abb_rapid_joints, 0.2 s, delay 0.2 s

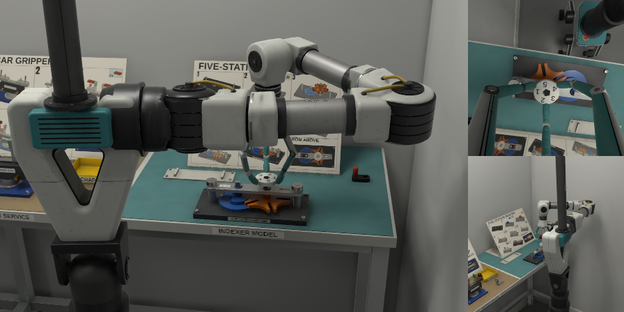R joints 85 97 -75 131 -86 94 156, 300 -364 91, 0 0 -100, 52 86 0, 49, tips 0 -29 199, 27 16 199, -27 16 199. Torso joints 314. Base. Camera -999 -286 766, 90 0 -43, -1 -100 -2
MoveAbsJ [84.6,96.9,-75.3,131.3,-85.8,93.6,155.7], vmax, fine, tool0;
g_MoveTo 48.5;
Set_thumb [0.0,-28.9,198.9];
Set_index [26.9,15.8,199.3];
Set_middle [-27.4,16.3,199.3];
Set_torso [314.2];
Set_base [0.0,0.0,0.0];

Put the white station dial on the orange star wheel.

MoveAbsJ [83.7,97.1,-76.2,131.4,-86.8,92.2,154.8], vmax, fine, tool0;
g_MoveTo 34.1;
Set_thumb [0.0,-19.9,196.9];
Set_index [11.9,7.8,195.3];
Set_middle [-12.5,7.3,195.3];
Set_base [0.1,-0.1,0.0];
